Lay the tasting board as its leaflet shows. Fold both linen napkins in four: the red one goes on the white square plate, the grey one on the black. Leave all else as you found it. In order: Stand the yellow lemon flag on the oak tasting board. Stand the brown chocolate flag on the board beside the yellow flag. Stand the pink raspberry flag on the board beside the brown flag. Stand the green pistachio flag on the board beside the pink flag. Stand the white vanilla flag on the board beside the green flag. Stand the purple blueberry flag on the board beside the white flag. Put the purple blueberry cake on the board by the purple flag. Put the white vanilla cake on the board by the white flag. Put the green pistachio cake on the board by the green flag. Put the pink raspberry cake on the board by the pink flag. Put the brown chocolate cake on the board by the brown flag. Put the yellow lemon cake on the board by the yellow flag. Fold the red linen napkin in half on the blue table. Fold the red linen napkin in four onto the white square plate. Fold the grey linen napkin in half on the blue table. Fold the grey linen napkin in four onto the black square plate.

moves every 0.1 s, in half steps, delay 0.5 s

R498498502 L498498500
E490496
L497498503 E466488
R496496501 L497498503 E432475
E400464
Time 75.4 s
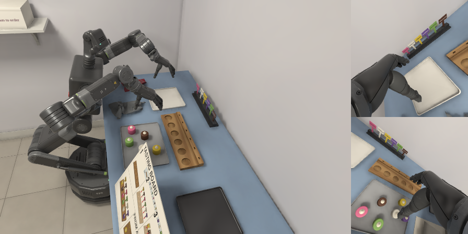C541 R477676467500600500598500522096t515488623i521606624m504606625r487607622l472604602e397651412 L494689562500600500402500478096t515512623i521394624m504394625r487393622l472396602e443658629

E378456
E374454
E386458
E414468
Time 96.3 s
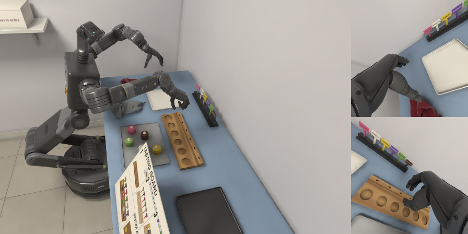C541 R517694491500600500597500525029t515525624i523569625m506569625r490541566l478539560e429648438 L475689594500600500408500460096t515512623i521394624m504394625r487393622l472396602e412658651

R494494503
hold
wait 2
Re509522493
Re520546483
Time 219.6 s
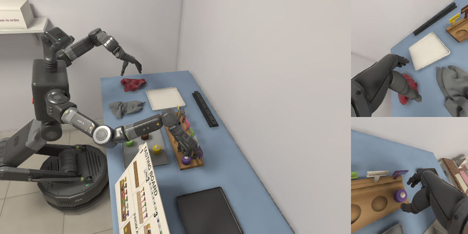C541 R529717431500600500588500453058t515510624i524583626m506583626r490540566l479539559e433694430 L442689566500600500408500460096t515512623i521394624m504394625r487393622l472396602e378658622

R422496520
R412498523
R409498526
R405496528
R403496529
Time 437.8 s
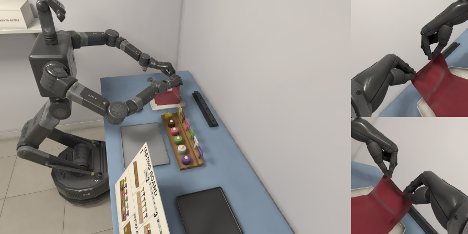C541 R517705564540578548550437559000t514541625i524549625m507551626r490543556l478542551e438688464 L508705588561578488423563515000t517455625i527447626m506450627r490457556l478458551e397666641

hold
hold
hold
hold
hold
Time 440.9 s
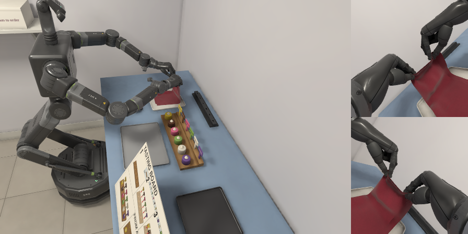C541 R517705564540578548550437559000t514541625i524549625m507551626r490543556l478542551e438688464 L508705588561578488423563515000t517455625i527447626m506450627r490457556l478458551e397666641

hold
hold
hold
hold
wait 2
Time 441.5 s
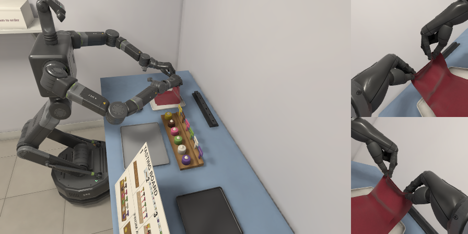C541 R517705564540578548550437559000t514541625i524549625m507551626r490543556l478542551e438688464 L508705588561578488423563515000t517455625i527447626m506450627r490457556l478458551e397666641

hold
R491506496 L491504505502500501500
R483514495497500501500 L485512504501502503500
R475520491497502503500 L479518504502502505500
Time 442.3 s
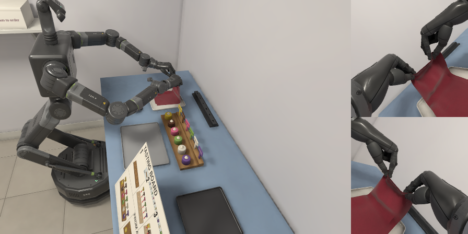C541 R517706564540578548550437559000t514541625i524549625m507551626r490543556l478542551e438688464 L508706588561578489423562515000t517455625i527447626m506450627r490457556l478458551e397666641

R464532486494502504500 L469530497502502505500
R464532486494502504500 L467532496501502507500
R464532486494504504500 L469530497501502507500e490504509
R464532486494504504500 L469532497502502505500e490506507
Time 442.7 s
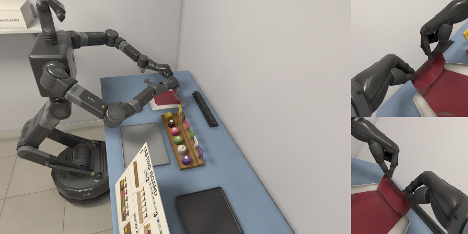C541 R512710562539580546552439560000t514541625i524549625m507551626r490543556l478542551e435693462 L504710587558580488421559517000t517455625i527447626m506450627r490457556l478458551e395667643

R464532488493504506500 L468532499502502505500
R465532489493504506500 L468532499502504505500
R465530489496504505500 L470528500502504505500
R468528488497502503500 L472526499502502505500
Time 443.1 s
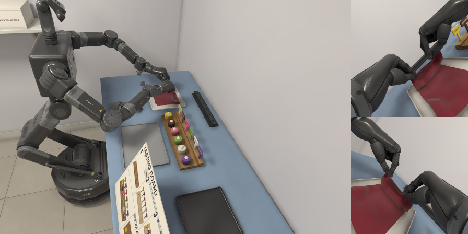C541 R505717560538582542555443561000t514541625i524549625m507551626r490543556l478542551e430699460 L498717585555583487419556519000t518455625i527447627m506450627r490457556l478458551e393669644

R472526490495502502500 L477524498502502505500
R476522490494502504500 L480522500502502505500
R480518491497502503500e492504492 L484518502502502505500
R488510493e496500494 L489510504
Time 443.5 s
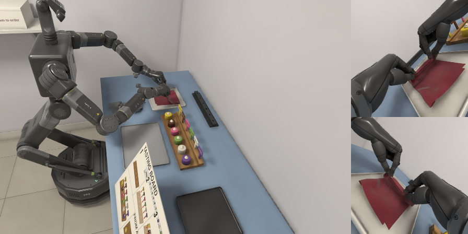C541 R498723558536585538559448561000t514541625i524550626m507551627r490543556l478542551e425705459 L492723583551585487418553522000t518454625i527447627m506450627r490457556l478458551e391671645

hold
Ri493481491
hold
R497500497 L497498507
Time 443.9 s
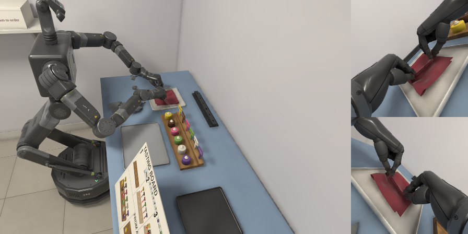C541 R492729557535587535562451561000t514541625i524550626m507551627r490543556l478542551e421709458 L487729582548587486416550524000t518454625i527447627m506450627r490457556l478458551e390673646

R495502498 L495500507
R493504497 L492500508
R490504498 L490502509
R488504497 L490502509
R488506497 L490504509
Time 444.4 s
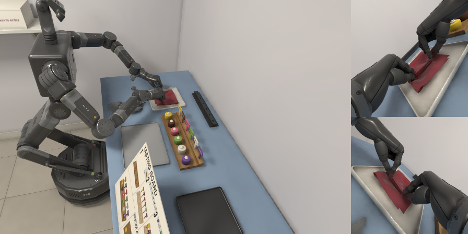C541 R491730556535587535563451561000t514541625i525549625m507551627r490543556l478542551e421709457 L486730581546588486416548524000t518454625i527447627m506450627r490457556l478458551e390673646

R491504496 L492502508
R495502498 L494502508
hold
R497502497497500501500
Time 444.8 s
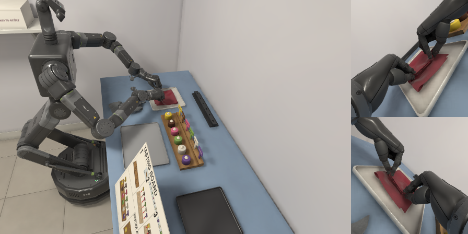C541 R489731557535587535563451561000t514541625i525549625m507551627r490543556l478542551e420709457 L484731582546588486416548525000t518454625i527447627m506450627r490457556l478458551e389673647

hold
R500500496
hold
hold
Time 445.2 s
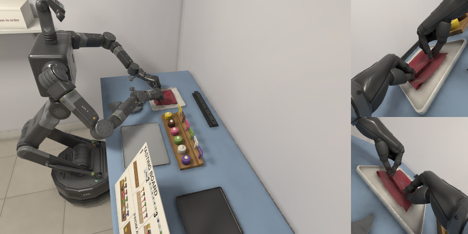C541 R488731557535587535562451561000t514541625i525549625m507551627r490543556l478542551e419710457 L483731582546588486416548524000t518454625i527447627m506450627r490457556l478458551e388674647

Rt504531485i494486494m498485491r500499501l500500501 L499496506t501470485i492518492m498516490r500501501l500500501
R498496495t502512494i498500499m499497495r500499502l501498503 Lt499490495i496505497m500502495r500501502l501501504
Rt501494499i499509500m500509498r500497506l501498505 L498494505t498510499i497494499m500490498r500503506l501502507
R497496497t500489500i498514500m500511499r500498506l501498507 Lt497516500i497491499m500488499r500502505l500501504
R495496498t500488500i499513498m500511500 L494494504t496519500i497492498m500488500
Rt500493500i499508499m500505500r500500502l500500503 Lt498510500i499495499m500494500r500500502l500500502
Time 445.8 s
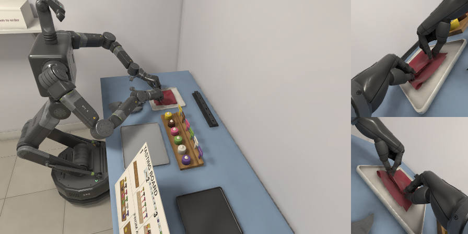C541 R488732557534588534563452561000t514541625i525549625m507551627r490543556l478542551e419710457 L483731582546588486416548524000t518454625i527447627m506450627r490457556l478458551e388674647

R495496498t500498500i499502500m500501500r500500502 L496496500t499503500i500499500m500499500r500500502
Ri500499501r500500502l500500501 L496496500r500500502
R492496494i500498500r500500502 L490496502t500499500r500500502
R487494490t500501500 L485494504r500500502l501501501
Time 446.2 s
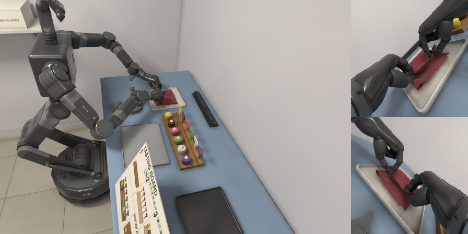C541 R488731556534588533563452561007t515536624i524557626m506559625r490540561l479539556e419710456 L483731583546588487416548524005t517461624i525441626m506441625r490460561l478460557e388673648

R482492486r500500501 L478494506
R479492484 L473492506r500500501e487488514
R479494484 L475492507e487488514
R482494486t500498500i500503500m500502500 L480492506t500502500i500498500m500498500
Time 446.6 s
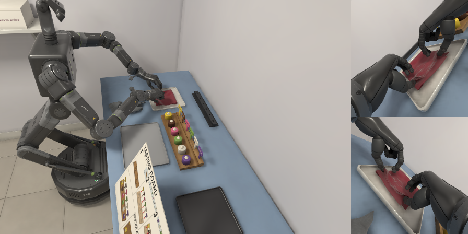C541 R488731556534588534563452561020t515529624i524565625m506564625r490540564l479539559e419710456 L483730583546588487416548524019t515471624i524436625m506436625r490460564l478460559e387673648

R486482483t500494500i500506500m500506500 L479484508t500506500i500494500m500494500
R486466478 L476468514
R484450471 L474450519
R481440468 L469442521
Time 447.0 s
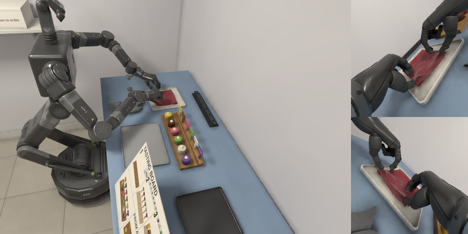C541 R485730553534588534563452561018t515530624i524563625m506564625r490540566l479539559e417710453 L479730584546588487416548524019t515470624i524437625m506436625r490460566l479461560e385672650

R480436465 L468436523
R480436465 L467436525
R481442468 L471442522e469452521
R483450473 L472450518e473452517
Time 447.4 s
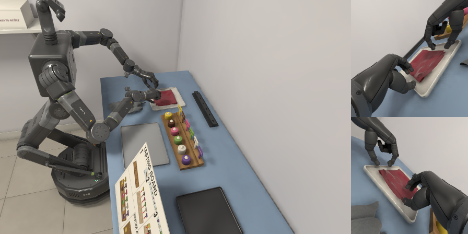C541 R482727550534588534563452561028t515526624i524568625m506569625r490540566l479539559e416709448 L475726586546588487416548524028t515475624i524432625m507431625r490460566l479461560e381670654

R490466483 L482466512e480472511
R495486491
hold
hold
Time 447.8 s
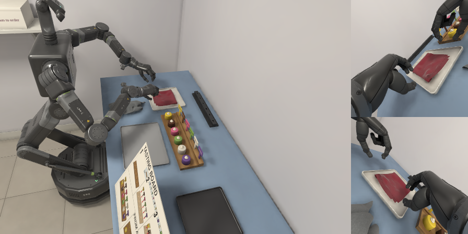C541 R478714543535588534563452561030t515525624i524569625m506570625r490540566l479539559e417704441 L468714591547588487416548524030t514476624i524431625m507430625r490460566l479461560e374661660

hold
hold
L498496499
R496496500 L496496500
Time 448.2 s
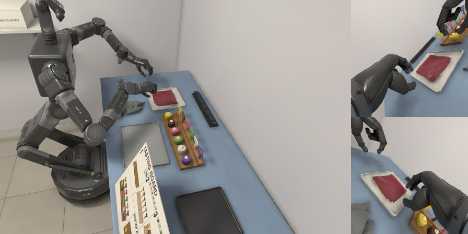C541 R476707539534588534563452561030t515525624i524569625m506570625r490540566l479539559e417700437 L465707594546588487416548524030t514476624i524431625m507430625r490460566l479461560e370655662

L496496500
L496496500
hold
hold
B499499500
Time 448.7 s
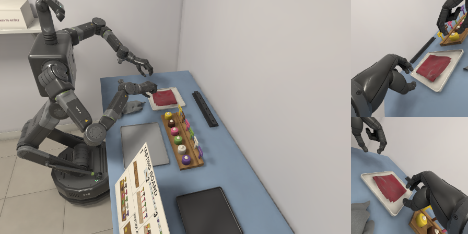C541 R476707539534588534563452561030t515525624i524569625m506570625r490540566l479539559e417700437 L465707594546588487416548524030t514476624i524431625m507430625r490460566l479461560e370655662

B495493500
B487483500
B477472500
B469463500
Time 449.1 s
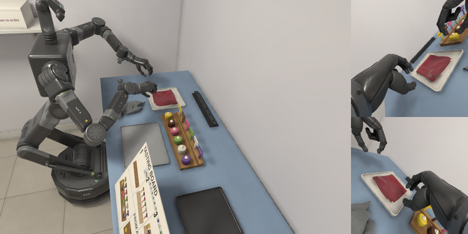C541 R475707539534588534563452561030t515525624i524569625m506570625r490540566l479539559e417700437 L464707594546588487416548524030t514476624i524431625m507430625r490460566l479461560e370655662

B464456500
B462452500
B462452500
B464455500
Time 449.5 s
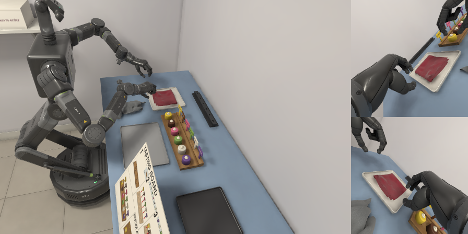C541 R474708535534588533563452562030t515525624i524569625m506570625r490540566l479539559e416700433 L463708590546588486416548524030t514476624i524431625m507430625r490460566l479461560e368655659

B468460500
B475468500
B483479500
B492490500
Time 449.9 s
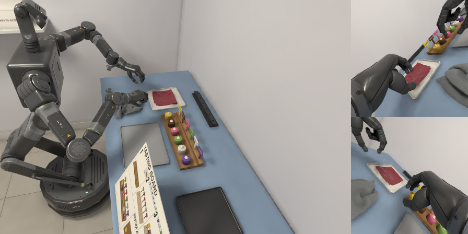C541 R463707511535588534563452561030t515525624i524569625m506570625r490540566l479539559e406700412 L452706566546588487416548525030t514476624i524431625m507430625r490460566l479461560e359655638

hold
hold
hold
hold
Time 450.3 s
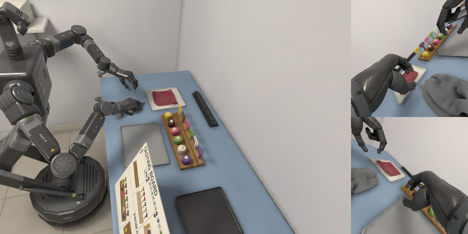C541 R455707492535587534563451561030t515525624i524569625m506570625r490540566l479539559e398700393 L444706548546588487416548525030t515476624i524431625m507430625r490460566l479461560e350655618

hold
hold
hold
hold
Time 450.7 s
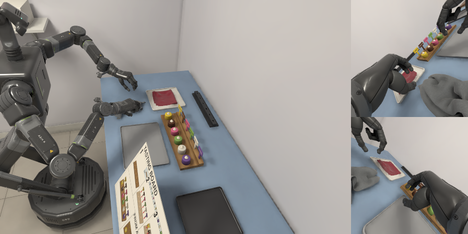C541 R455707493534588533563452561030t515525624i524569625m506570625r490540566l479539559e397700390 L444707548546588487416548524030t515476624i524431625m507430625r490460566l479461560e349655615

R500494500501498498500t500497500i500503500m500503500 L504502502503506503500t500499500i500502500m500502500
R501490498503494497500t500492500i500508500m500508500 L508508501506514507500t501496500
R502486496506492496500 L514512504508520508500t501487497i499506498m500506498r500500498l500500498
R502486496506492496500 L515514505507524510500t500498500i500501500m500501500r500500501l500500499
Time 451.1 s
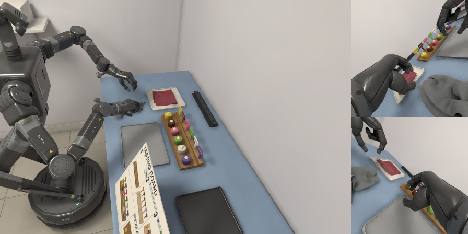C541 R455707492534588534563452561030t515525624i524569625m506570625r490540566l479539559e396700390 L444707547546588487416548524030t515476624i524431625m507430625r490460566l479461560e349655615

R502484496506492496500 L515514505509526510500t500503501i500498501m500499501r500500501l500500501
R503484497506490496500 L518516504510528511500i500497501l500500501
R503482497507488494500 L520518504511530514500t500503501m500499500
R502482496507488494500 L521518507511530514500
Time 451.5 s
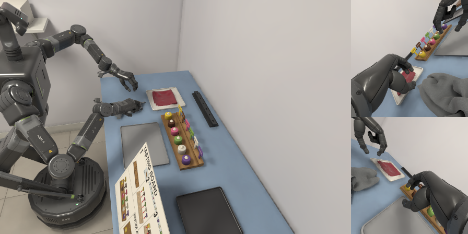C541 R455706492535587536560450562040t515520624i524574625m506575625r490540566l479539559e396699389 L445708547543589486416545531026t515473624i524433625m506432625r490460566l479461560e350653615

R502482495509488495500 L523516508512530512500
R502482496509488495500 L524516506512532512500e560458434
R503480497507488494500 L522518505511532514500e549490449
R503480499507488494500 L518522508512530516500e545512458
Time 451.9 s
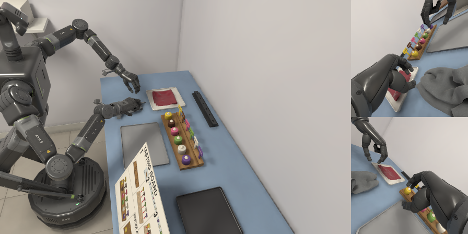C541 R456703492534584542555446564045t515517624i524577625m506578625r490540566l479539559e396697386 L448712548533593485421536549026t515473624i524432625m507433626r490460566l479461560e357642611

R501482498507488494500 L516522507513530515500e544520460
R502482496509488495500 L517518505512530512500e542522459
R502482496507490494500 L516516503510528511500e540532465
R501486498506492496500e502486495 L514516502509524510500e533538471
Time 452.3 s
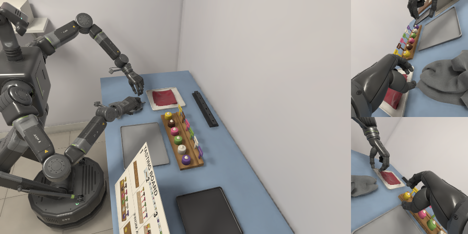C541 R457700491534580549547440565045t515517624i524577625m506578625r490540566l479539559e396693383 L453716550521597487432524569027t515474625i523432625m507432625r490460566l479461560e370628597

R502486501506492496500e508474492 L514512504507520510500e526538476
R500490500503494497500 L510512502506516507500e524538480
R501490498503496497500 L505506502503510503500
L500498500502504501500
